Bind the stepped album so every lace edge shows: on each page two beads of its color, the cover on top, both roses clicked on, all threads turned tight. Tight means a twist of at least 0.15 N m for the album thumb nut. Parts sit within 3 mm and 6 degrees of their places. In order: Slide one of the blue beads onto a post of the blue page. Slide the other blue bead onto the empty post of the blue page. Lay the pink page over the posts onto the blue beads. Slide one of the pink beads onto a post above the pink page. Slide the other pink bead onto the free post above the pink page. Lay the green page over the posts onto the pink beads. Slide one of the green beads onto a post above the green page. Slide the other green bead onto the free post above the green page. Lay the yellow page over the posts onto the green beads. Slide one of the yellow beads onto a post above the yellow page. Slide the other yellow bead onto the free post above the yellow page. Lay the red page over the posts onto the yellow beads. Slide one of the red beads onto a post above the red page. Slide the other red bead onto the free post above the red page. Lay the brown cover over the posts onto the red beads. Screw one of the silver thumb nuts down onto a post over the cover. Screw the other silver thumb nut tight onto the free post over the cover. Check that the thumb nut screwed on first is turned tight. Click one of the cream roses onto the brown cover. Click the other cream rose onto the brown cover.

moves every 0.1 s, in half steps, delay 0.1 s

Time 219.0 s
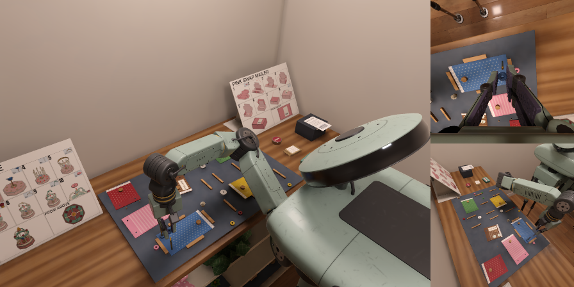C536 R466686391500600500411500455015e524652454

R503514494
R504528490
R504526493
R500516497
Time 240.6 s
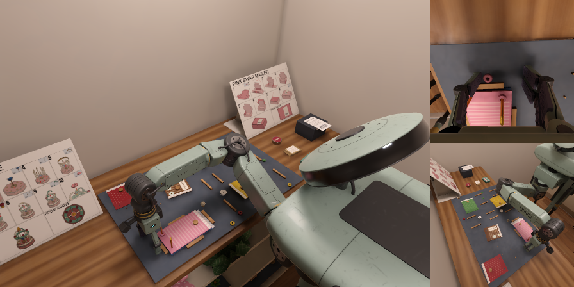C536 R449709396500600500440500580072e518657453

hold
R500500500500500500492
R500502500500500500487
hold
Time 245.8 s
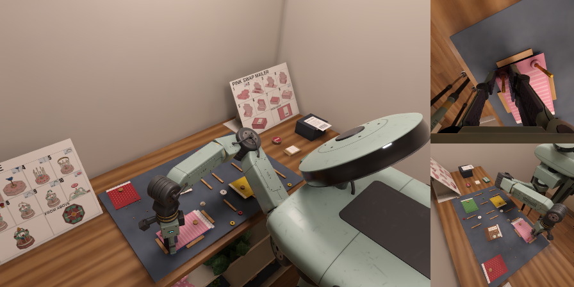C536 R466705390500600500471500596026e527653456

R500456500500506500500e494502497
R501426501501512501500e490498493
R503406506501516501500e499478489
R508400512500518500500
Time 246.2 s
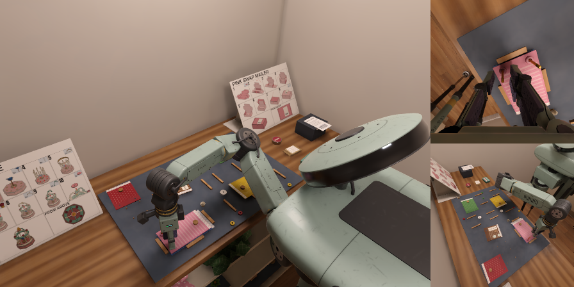C536 R467693390500600500477500597029e526651455

R517418540500520500500
R530444571501522501500
R538476592501522501500
R541498597500522500500e586510530
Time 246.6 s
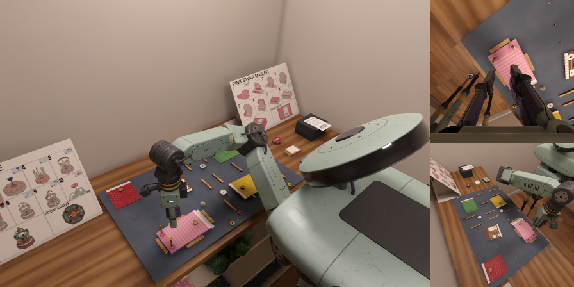C536 R470678398499600500490499600029e534647456

R542510600500522500500e590514525
R542514600501522501500e585522523
R543518601501524501500e580530522
R541518597503524500500
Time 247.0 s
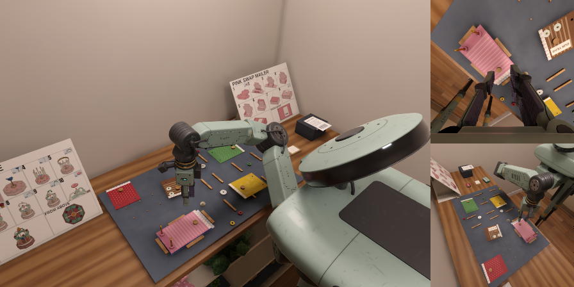C536 R479679420498600501507500600029e553651462

R541518597503524500500
R541518597501524501500e576514499
R541520597501524501500e576508494
R541520597501524501500e574494484
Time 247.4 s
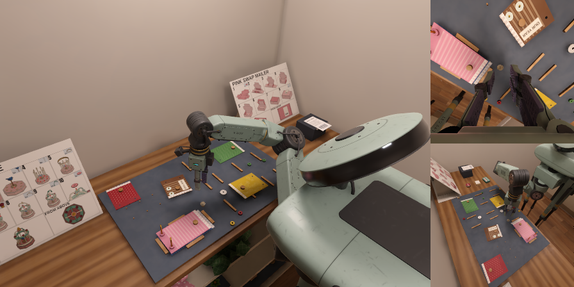C536 R488683442497600502525499597029e570656465

R541518597501524501500e566496484
R543518598501524501500e553510489
R540520599501524501500
R542520600501526501500
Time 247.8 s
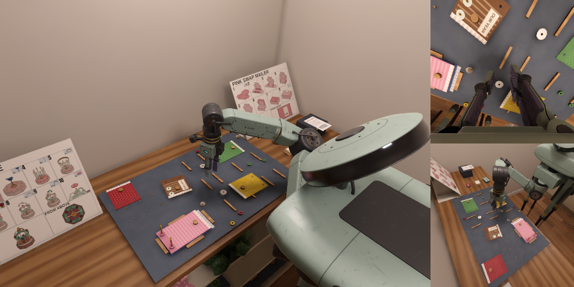C536 R498688463496600502542500591029e585657462

R541518597501524501500
R542520600500524503500
R539520597500522503500e520500493
R541518597501522501500e516484488
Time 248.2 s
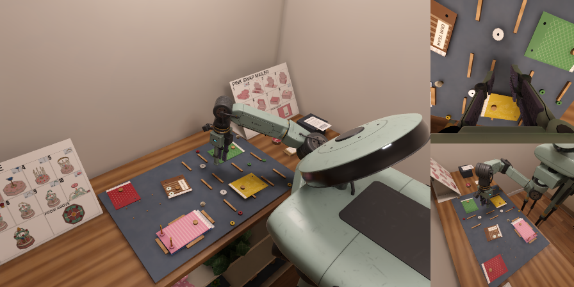C536 R508693488495600502560501580029e592661461

R543516598501522501500
R542518600501520501500
R539520597501518501500
R538520594501518501500
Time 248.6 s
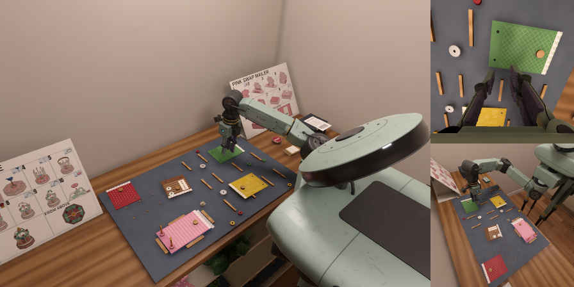C536 R516696507494600503571502571029e593661461

R531514576501514501500
R523510558503510500500
R511506532503506500500
hold
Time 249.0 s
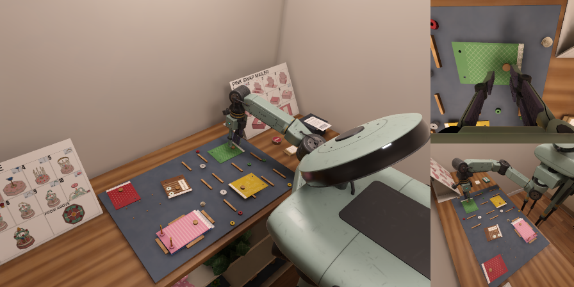C536 R523699524494600503578503562029e590664463

hold
hold
hold
hold
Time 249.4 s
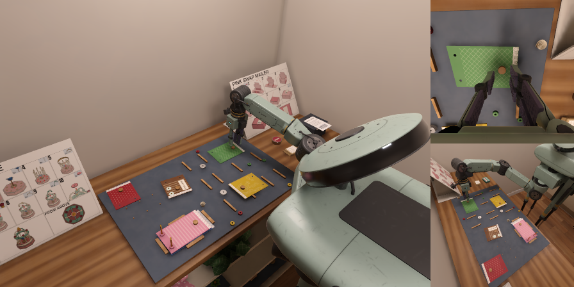C536 R524700525494600504579502561029e590664463

R497500500
hold
hold
hold
R497516500500500497500
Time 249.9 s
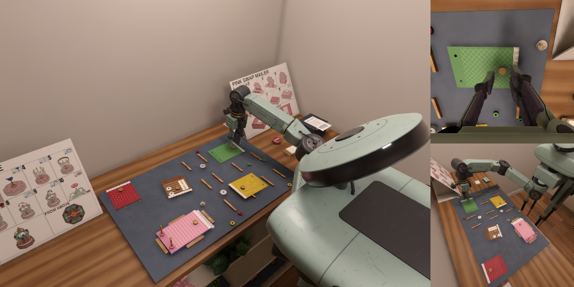C536 R523700525494600504579502561029e590664463

R496532502501502496500
R496536502
R499526501
R500516503
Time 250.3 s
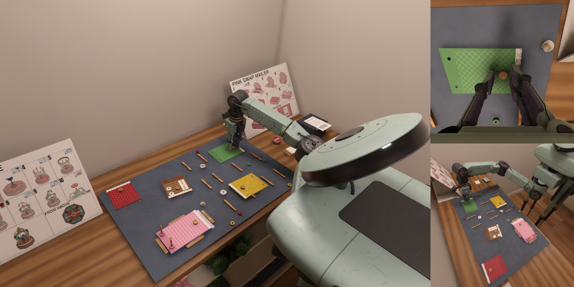C536 R523706526496600505579500561029e590666463

R499508501
R500506500
R500506500499500499490
R500506500499500499490
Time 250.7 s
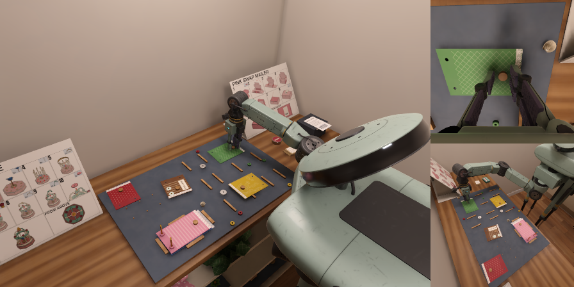C536 R523707526496600505579500561029e590667464

R500506500500500500490
R501506501500500500485
hold
hold
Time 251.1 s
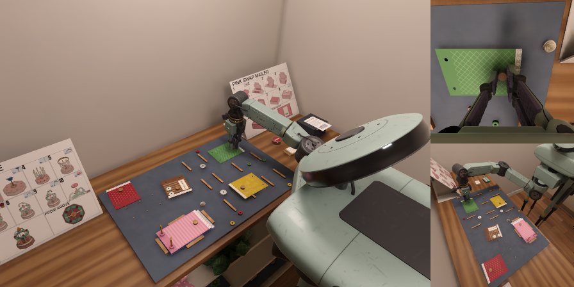C536 R523707526496600504579500561016e590667464

hold
hold
R499506501500500500490
hold
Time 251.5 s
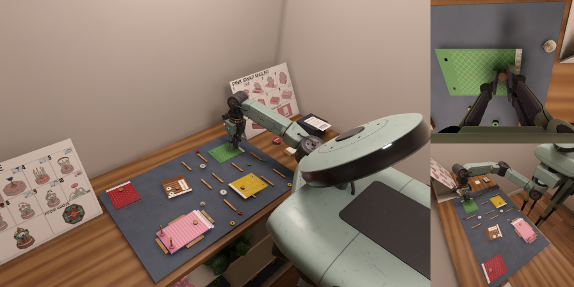C536 R523707526496600505579500561015e590667464

hold
R499490501
R497474494
R490466469
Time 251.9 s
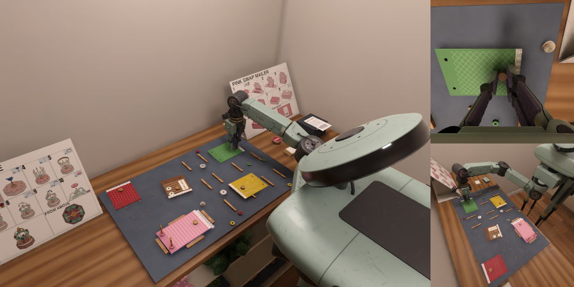C536 R523705526496600504579500561015e589666464

R482466443
R475474423499498499500
R472478409
R469480404
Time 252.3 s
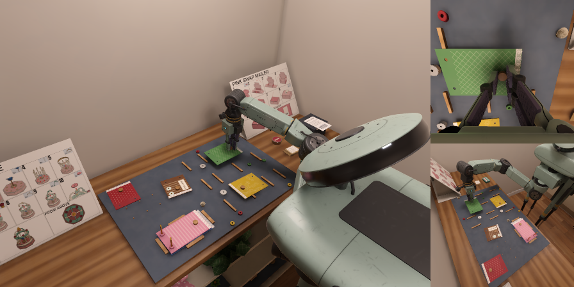C536 R517698510497600505579499561015e593661460

R468480401496500499500
R468482401
R467484402496498499500
R469484404
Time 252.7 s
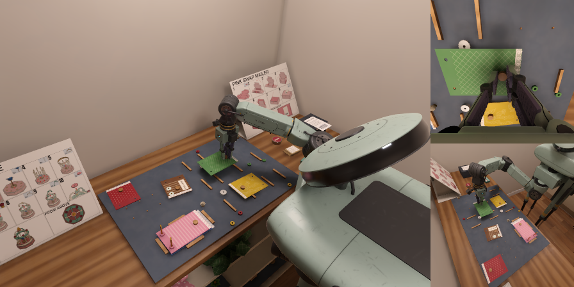C536 R512695491498600504579499562015e595658458

R470484405
R467484402
R469486404496498499500
R467488402
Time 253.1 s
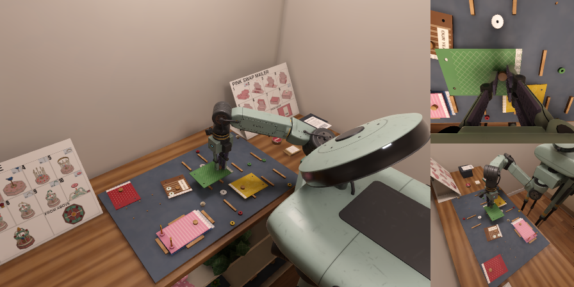C536 R505692470498600503578499562015e594653457

R466488401
R469492404497500500500e462496512
R467494402496498499500e453510522
R469498404e450496514
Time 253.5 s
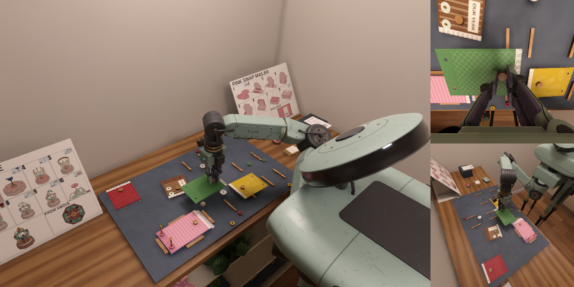C536 R498690449499600502578500563015e588649457

R467500402e443496513
R467498402e434502516
R470500408497500500500e430506515
R475500423e434510513
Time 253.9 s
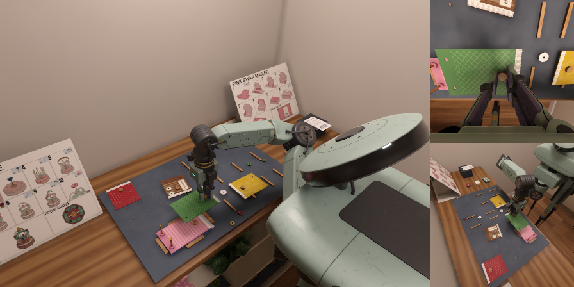C536 R491689428500600501577499563015e575648460

R480500441497498500500e448504507
R489500471e475498501
Re492500500
R500500500
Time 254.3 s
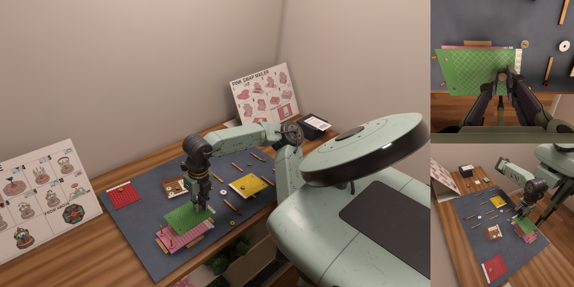C536 R488689418500600500577500564015e564649461

hold
R497500497
R481498485501502499500
R466498472501504499500e449494497
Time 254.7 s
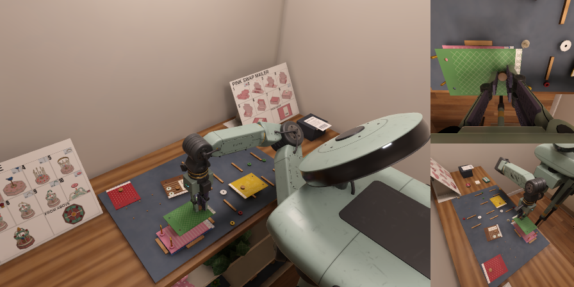C536 R487689417500600500577500564015e564649462

R466500472500502500500e445510504
R476506481e462516506
R488508492e482512505
R497508497
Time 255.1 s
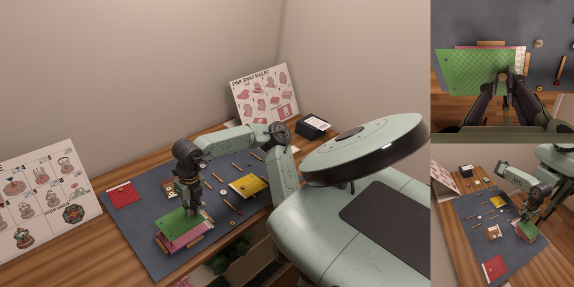C536 R481690412500600500578500563015e554649461

R500508500
R500510500
R500512500
R500516500
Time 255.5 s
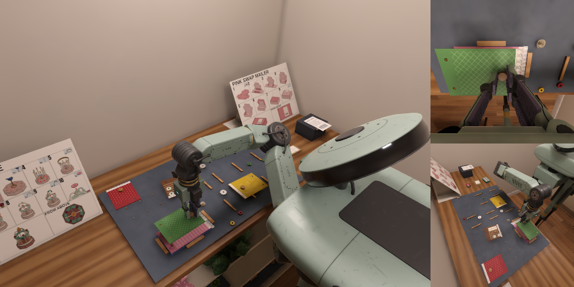C536 R481692412500600500578500563015e553650462

R500524500
R500532500
R500536500
R500534500
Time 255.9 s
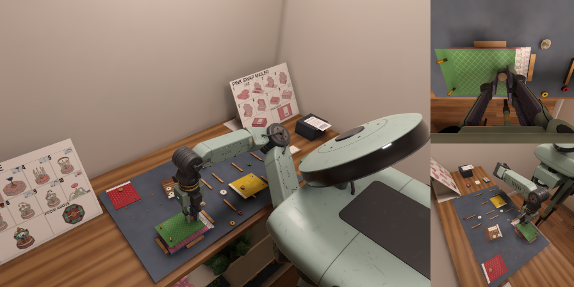C536 R481698412500600500578500563015e554652463

R501522501
R501512501500500500511
R500504500
hold
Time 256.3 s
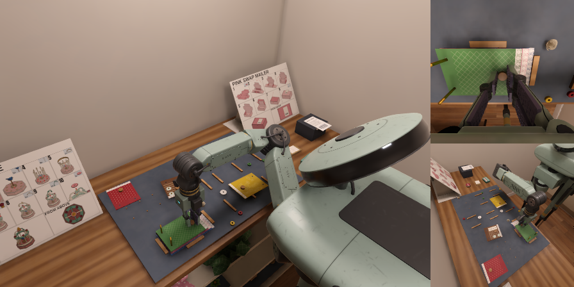C536 R481702412500600500578500563022e554654464

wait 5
R500502500
hold
hold
R500490500
R504476504
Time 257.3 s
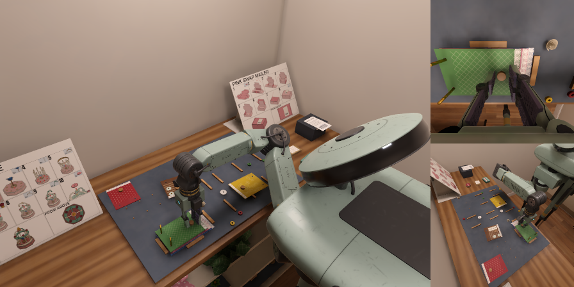C536 R481702412500600500578500563026e554654464

R518472525
R535478548
R547488567e569532514
R555498580500498500500
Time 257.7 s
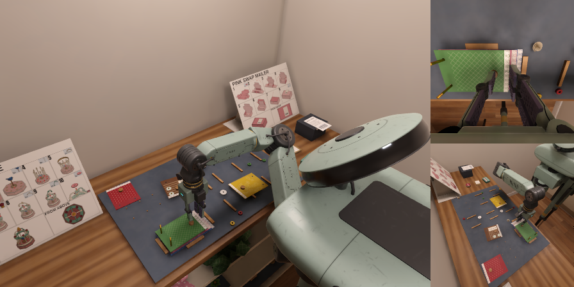C536 R486697419500600500578500563026e564656465

R556504584
R559506584e593510487
R561506585501498499500e594498477
R561504585e592492470
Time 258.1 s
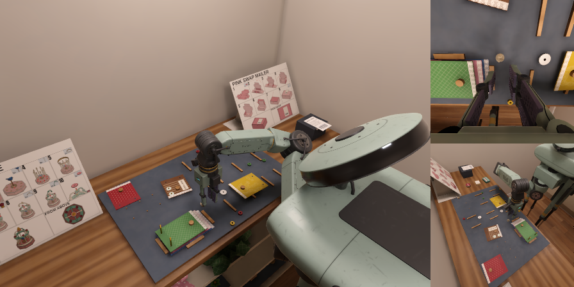C536 R499697437500600500577500563026e584661464

R556506584e578502474
R558506585501498499500e571498470
R559506584e565496467
R559504584e554506473
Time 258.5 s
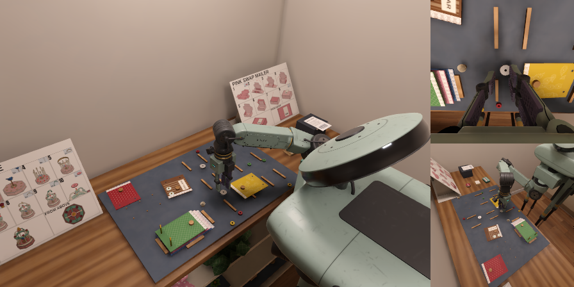C536 R510699454500600500576500565026e597661459

R559504584500498500500e548504474
R558506582e543492471
R558506582e534498477
R558506585503498500500
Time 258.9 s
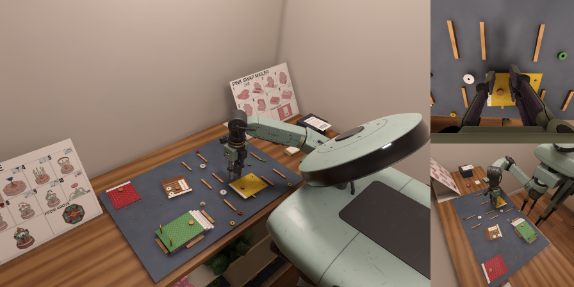C536 R524700474500600499576501566026e610662452

R555506582e519500485
R553506578e515484481
R547502567501500499500
R535502551
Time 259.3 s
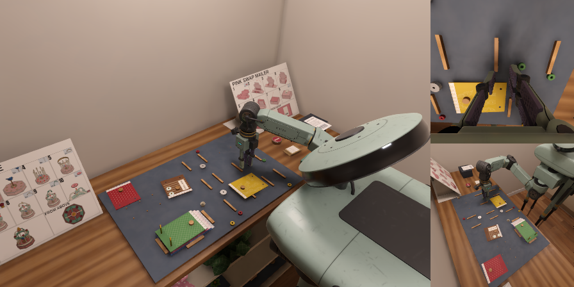C536 R535701490499600499575501566026e613661449

R517502526
hold
hold
hold
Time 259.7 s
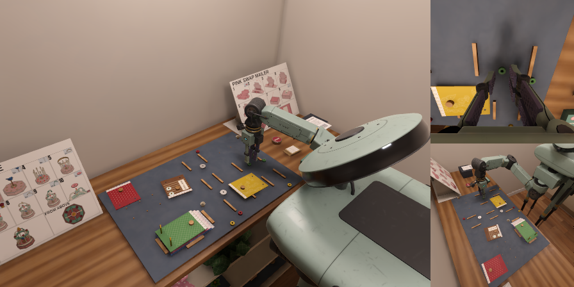C536 R540701497500600499575501566026e613662449

R500500500
hold
R500508500
R500524500
R500532500
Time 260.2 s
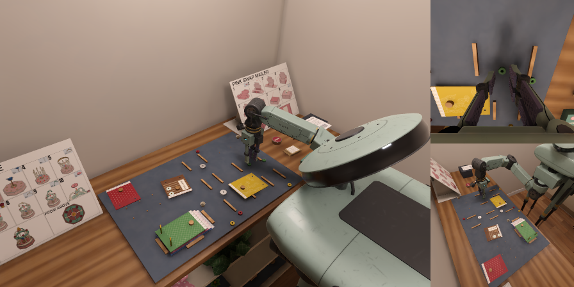C536 R540702497500600500575500566026e613662449

R500528500
R500520500
R500512500
hold
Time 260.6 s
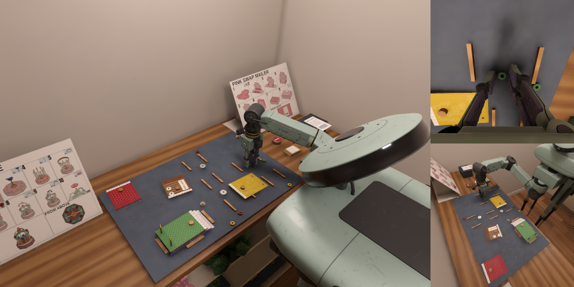C536 R540708497500600500575500566026e614665449

hold
R500504500500500500490
R500504500500500500490
R500504500500500500490
R500504500500500500490
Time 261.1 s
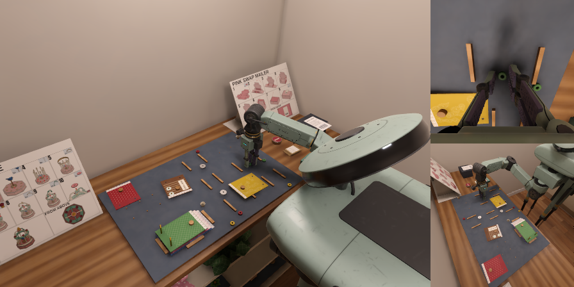C536 R540708497500600500575500566022e614665449

hold
hold
R500504500500500500495
hold
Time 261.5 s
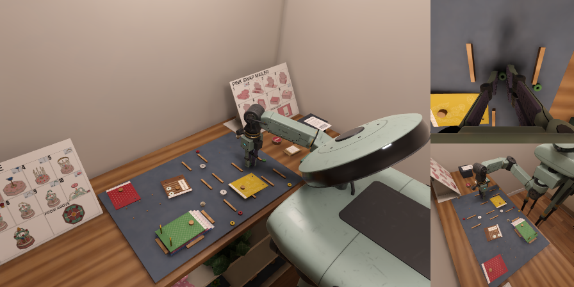C536 R540708496500600500575500566015e615665449

hold
R500486500
R497470497
R479464478
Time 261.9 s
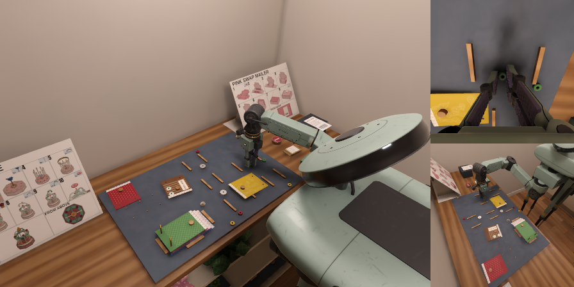C536 R540707496500600500575500566015e614664449

R460466455
R446472437
R437474427
R433478422
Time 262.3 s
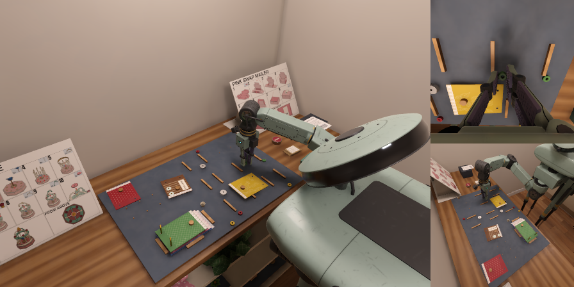C536 R532700488500600500575500566015e611659449

R433480422
R434482424
R433480422
R431482424e449488524
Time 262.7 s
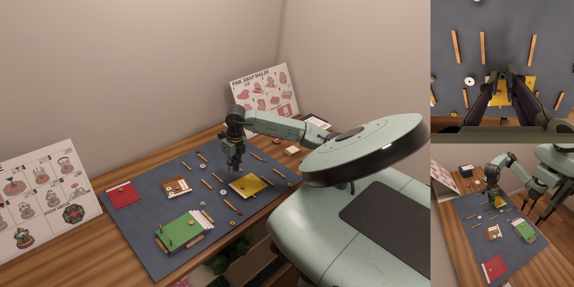C536 R518695471500600500575499566015e604652451

R433482425e442500531
R434482424e436488523
R434482424e432490522
R433484422e423496525
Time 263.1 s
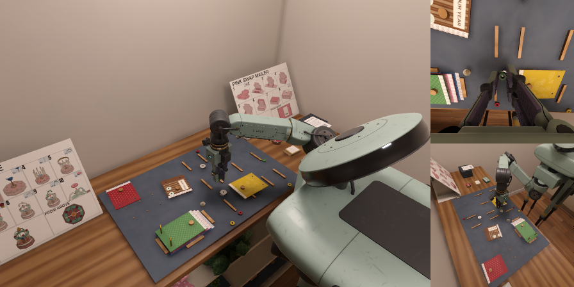C536 R501690452500600500575499566015e587649457

R434486424e420492517
R433486422e410498518
R433490422e409500514
R431494424e400508512
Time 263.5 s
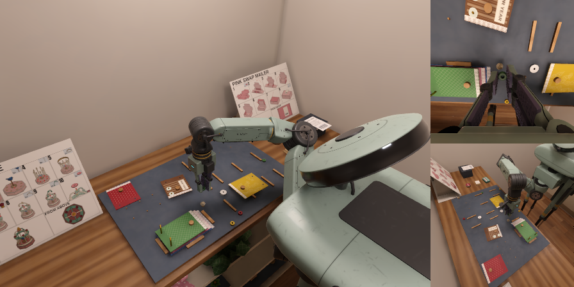C536 R487687435500600500575500566015e567647461

R433498425e404502502
R433500422e401504496
R432500420e396506489
R434500424e407498480
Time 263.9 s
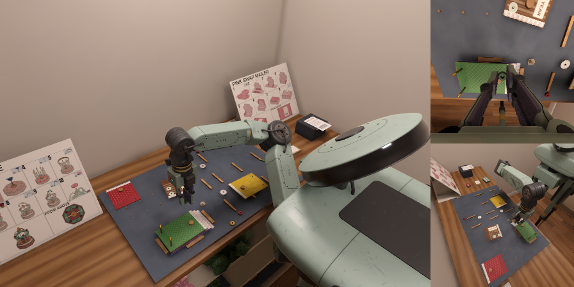C536 R472687418501600500575499566015e545648460

R436500428e415490471
R446500437e421506477
R460500452e436518485
R478500474e464514492
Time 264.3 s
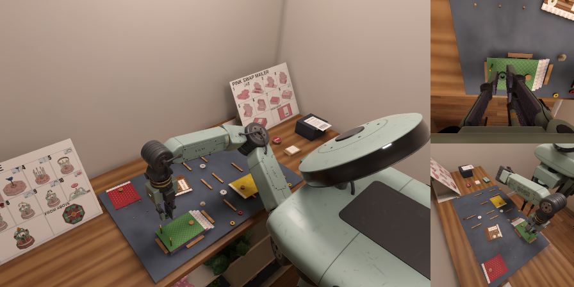C536 R460687404501600500575499566015e531648455

hold
hold
hold
R494514503
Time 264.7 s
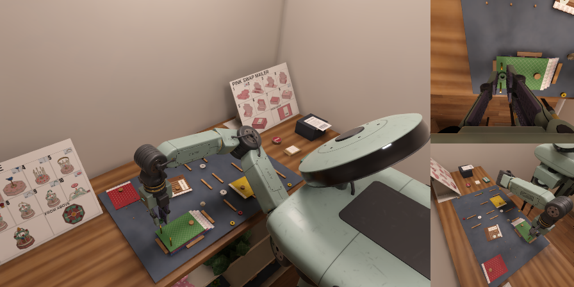C536 R457687401500600500575500566015e526650454

R492526506
R496524504
R499516501
R500512500
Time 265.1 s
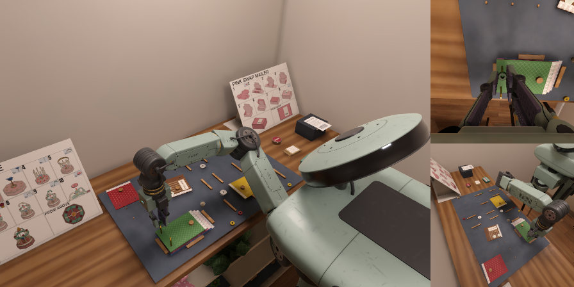C536 R456691402500600500575500566015e526651455

R500518500
R500540500
R500558500
R499544501
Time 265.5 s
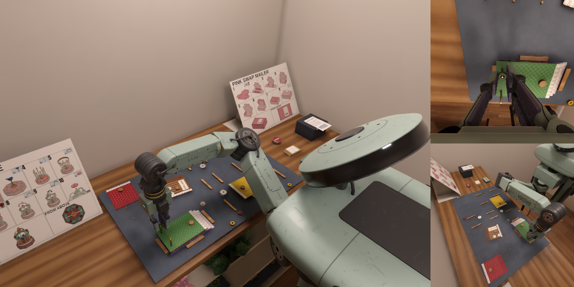C536 R456696402500600500575500566015e526653456

R500520500500500500511
R500506500
hold
hold
